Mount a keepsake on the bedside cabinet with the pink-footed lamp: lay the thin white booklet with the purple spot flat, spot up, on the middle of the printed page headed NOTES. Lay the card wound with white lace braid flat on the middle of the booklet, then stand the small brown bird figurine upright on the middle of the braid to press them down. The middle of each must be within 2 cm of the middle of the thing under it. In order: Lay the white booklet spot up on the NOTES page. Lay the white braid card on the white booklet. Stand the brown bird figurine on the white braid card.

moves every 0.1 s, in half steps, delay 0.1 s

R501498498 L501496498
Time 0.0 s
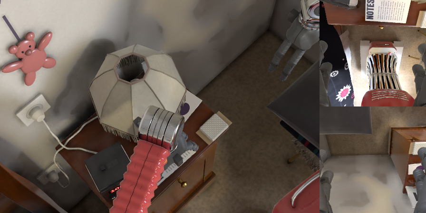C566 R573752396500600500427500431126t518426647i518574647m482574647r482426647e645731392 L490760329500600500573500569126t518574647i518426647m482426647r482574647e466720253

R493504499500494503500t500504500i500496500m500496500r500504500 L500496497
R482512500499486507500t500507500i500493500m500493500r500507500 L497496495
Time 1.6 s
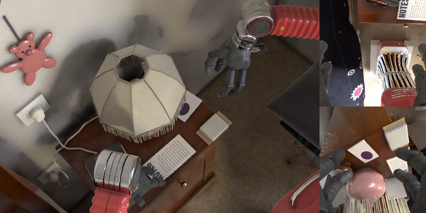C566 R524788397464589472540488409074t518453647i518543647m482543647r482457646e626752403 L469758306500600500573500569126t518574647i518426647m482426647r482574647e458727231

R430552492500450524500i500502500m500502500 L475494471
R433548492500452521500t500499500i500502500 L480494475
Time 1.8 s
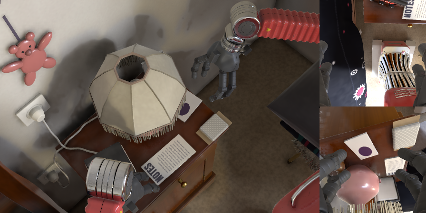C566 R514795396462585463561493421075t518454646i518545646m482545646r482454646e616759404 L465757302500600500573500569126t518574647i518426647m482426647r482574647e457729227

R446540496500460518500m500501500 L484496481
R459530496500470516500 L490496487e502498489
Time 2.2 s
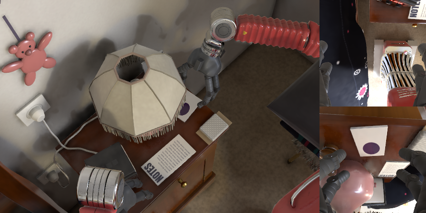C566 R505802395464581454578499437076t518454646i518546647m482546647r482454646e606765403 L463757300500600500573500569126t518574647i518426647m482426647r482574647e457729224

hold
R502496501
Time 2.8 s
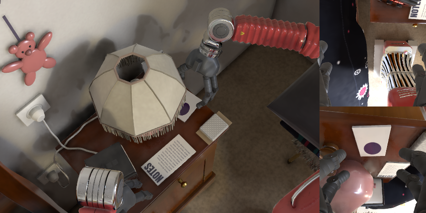C566 R505802395464581454578500438076t518454646i518546647m482546646r482454646e605765403 L463757300500600500573500569126t518574647i518426647m482426647r482574647e457729224

R501494498 L503494497
hold
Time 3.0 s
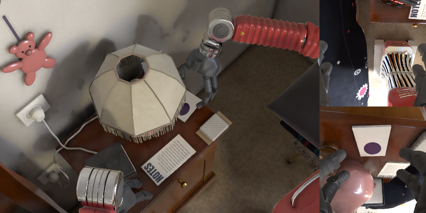C566 R505802395464581454578500438076t518454646i518546647m482546646r482454646e605765403 L463757299500600500573500569126t518574647i518426647m482426647r482574647e457729224

hold
R501496498
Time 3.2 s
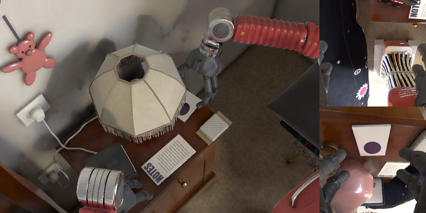C566 R505802395464581454578500438076t518454646i518546647m482546646r482454646e605765403 L463757299500600500573500569126t518574647i518426647m482426647r482574647e457729224

hold
R500498497
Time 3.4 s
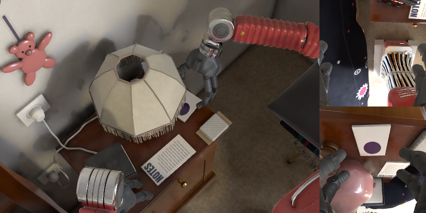C566 R505802395464581454578500438076t518454646i518546647m482546646r482454646e605765403 L463757299500600500573500569126t518574647i518426647m482426647r482574647e457729224

R494510489
R486522480
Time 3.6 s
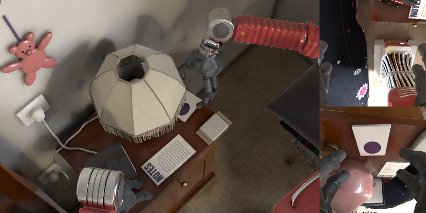C566 R504803394464581454578500438076t518454646i518546647m482546646r482454646e605765403 L463757299500600500573500569126t518574647i518426647m482426647r482574647e457729224

R483532477
R484534478
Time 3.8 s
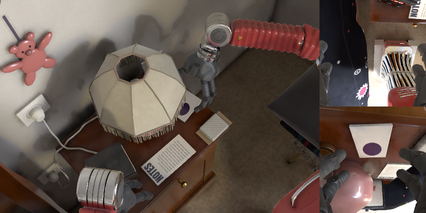C566 R502806391464581454578500438076t518454646i518546647m482546646r482454646e604767403 L463757299500600500573500569126t518574647i518426647m482426647r482574647e457729224

R489528485
R495518493
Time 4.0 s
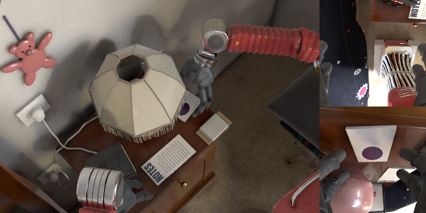C566 R501809390464581454578500438076t518454646i518546647m482546646r482454646e603768403 L463757299500600500573500569126t518574647i518426647m482426647r482574647e457729224

hold
R501502498
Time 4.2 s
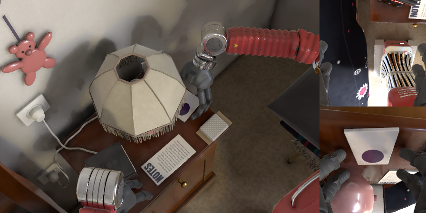C566 R500811390464581454578500438076t518454646i518546646m482546646r482454646e603769403 L463757299500600500573500569126t518574647i518426647m482426647r482574647e457729224

hold
hold
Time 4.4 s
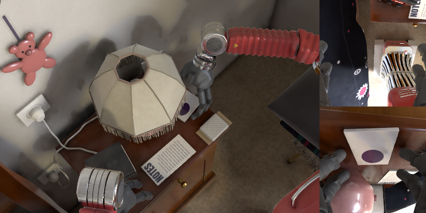C566 R500811389464581454578499438076t518454646i518546646m482546646r482454646e602769403 L463757299500600500573500569126t518574647i518426647m482426647r482574647e457729224

Rt500502500i500497500m500498500r500502500
Rt500506500i500494500m500494500r500506500
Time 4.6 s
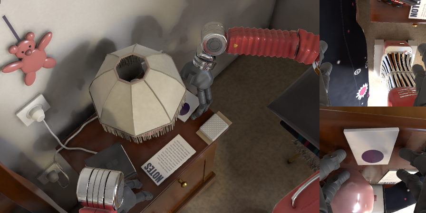C566 R500811389464581454578499438076t518454646i518546646m482546646r482454646e602769403 L463757299500600500573500569126t518574647i518426647m482426647r482574647e457729224

Rt500509500i500490500m500491500r500509500
Rt500512500i500487500m500489500r500511500
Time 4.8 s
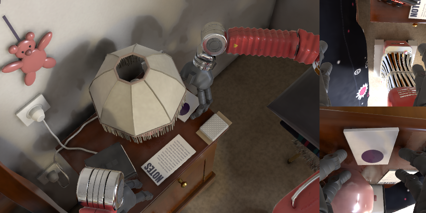C566 R500811389464581454578500438070t518458646i518543646m482541646r482459646e602769403 L463757299500600500573500569126t518574647i518426647m482426647r482574647e457729224

Rt500512500i500488500m500489500r500512500
Rt500512500i500488500m500489500r500512500
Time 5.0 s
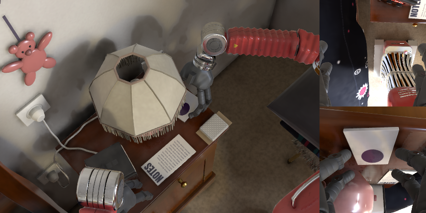C566 R500811389464581454578500438056t518465647i518537646m482534647r482466646e602769403 L463757299500600500573500569126t518574647i518426647m482426647r482574647e457729224

Rt500512500i500488500m500488500r500512500
R503502500t500501500i500499500m500495500r500504500
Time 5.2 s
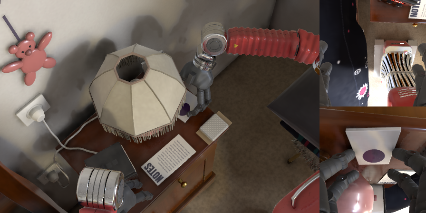C566 R500810389464581454578500438051t518468647i518535647m482528647r482473646e602769403 L463757299500600500573500569126t518574647i518426647m482426647r482574647e457729224

Rt500504499i500492499m500496499r500503499
Rt500505498i500491498m500497498r500503498
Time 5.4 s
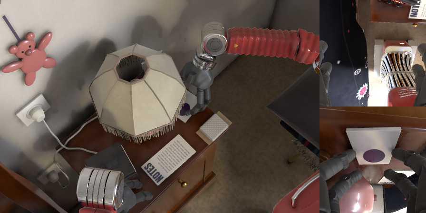C566 R500810389464581454578500438052t518468647i518535647m482525647r482475646e603769403 L463757299500600500573500569126t518574647i518426647m482426647r482574647e457729224

Rt501509498i500489498m500494498r500506498
R502494501i500489499m500496499
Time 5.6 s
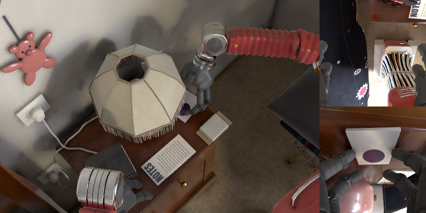C566 R500811389464581454578500438050t518468647i518534646m482522645r482478645e603769403 L463757299500600500573500569126t518574647i518426647m482426647r482574647e457729224

R503484503r500503500
R504474501t500507499i500491499m500498500r500503500e506484500
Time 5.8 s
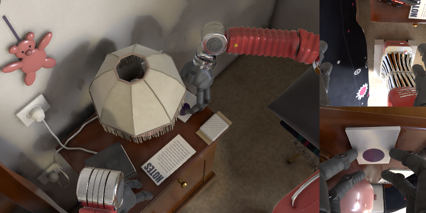C566 R501810390464581454578500438042t519473646i518531646m482520645r482480644e603769403 L463757299500600500573500569126t518574647i518426647m482426647r482574647e457729224

R504468501i500490498m500497499r500503499
R503476500i500492499m500498500r500501500
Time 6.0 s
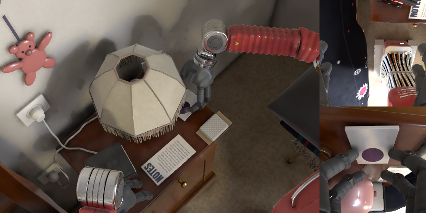C566 R501806390464581454578500438042t519473646i518530646m482519644r482482644e603766403 L463757299500600500573500569126t518574647i518426647m482426647r482574647e457729224

R500490500t500504499i500494499m500501501r500499501
Rm500502501r500498501
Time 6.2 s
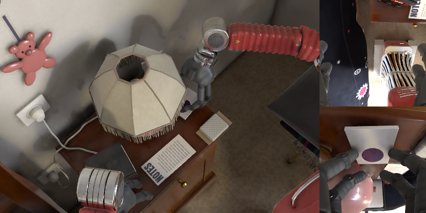C566 R501806390464581454578500438042t518473646i518530646m482518644r482482644e603766403 L463757299500600500573500569126t518574647i518426647m482426647r482574647e457729224

hold
R503496497499504502500
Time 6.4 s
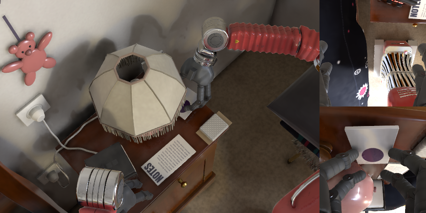C566 R501805390464581454578500438042t518473646i518530646m482520645r482481645e603766403 L463757299500600500573500569126t518574647i518426647m482426647r482574647e457729224

R506494490499512502500
R513492479500522500500
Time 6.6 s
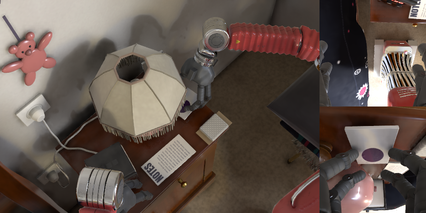C566 R501805389461581455576500435042t519473646i518530646m482520645r482480645e605766403 L463757299500600500573500569126t518574647i518426647m482426647r482574647e457729224

R520488467503534500500
R524486457500544500500
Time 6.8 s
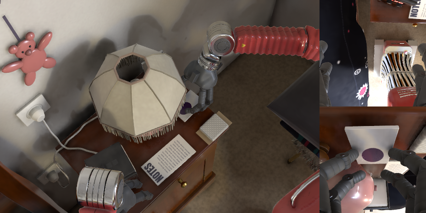C566 R503805386457581461567500426042t519473646i518530646m482520645r482480645e610764404 L463757299500600500573500569126t518574647i518426647m482426647r482574647e457729224

R523484451500550500500
R520486446500552500500
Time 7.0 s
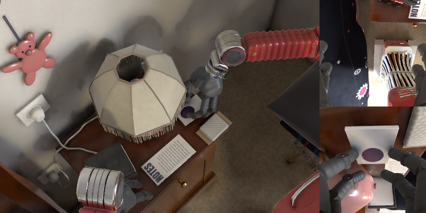C566 R505803381450581470552500415042t519473646i518530646m482520645r482480645e616762404 L463757299500600500573500569126t518574647i518426647m482426647r482574647e457729224

R510488445500550500500t500505499i500493499m500499500r500501500
R501490443498550499500t500507498i500490498m500496499r500504499e498456493
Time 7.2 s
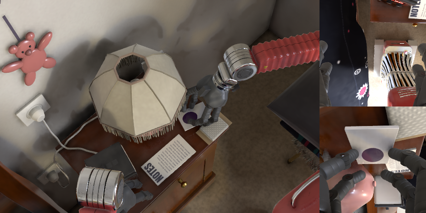C566 R506802376445581480535501406042t519473646i518530646m482520645r482480645e619758404 L463757299500600500573500569126t518574647i518426647m482426647r482574647e457729224

R497492442497548500500t500508498i500488497m500495498r500505498e481450489
R494492442500548500500t500510497i500486496m500493497r500506497e468454488
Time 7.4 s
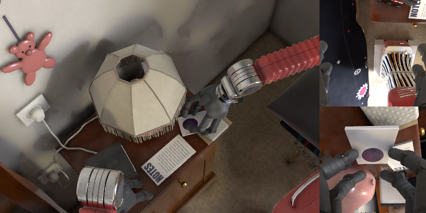C566 R506802370442581489518500402042t518473646i518530647m482517644r482483644e617752403 L463757299500600500573500569126t518574647i518426647m482426647r482574647e457729224

R487494444500550500500t500511497i500484496m500494498r500506498
R476498445498554499500
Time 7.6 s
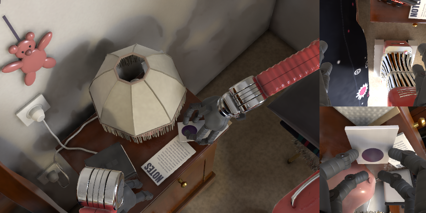C566 R504801364441581501500501400042t518473646i518530646m482513643r482487642e612748401 L463757299500600500573500569126t518574647i518426647m482426647r482574647e457729224

R471498448498554499500
R468498448499554502500
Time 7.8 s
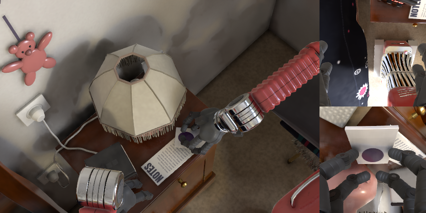C566 R501802359443581512480500402042t518473646i518530647m482511642r482489642e602744398 L463757299500600500573500569126t518574647i518426647m482426647r482574647e457729224

R471498460500546503500t500510497i500485496m500501500r500499500e411474460
R478500476502532501500e437490472
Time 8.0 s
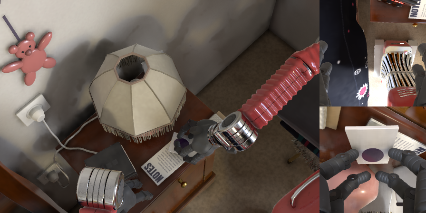C566 R498802355445581522463500407042t518473646i518530646m482511642r482489642e592742394 L463757299500600500573500569126t518574647i518426647m482426647r482574647e457729224

R482500484500520500500t500508498i500488497m500504501r500496501e448546492
R482504487500520500500t500504499i500494499m500508503r500492503e445614508
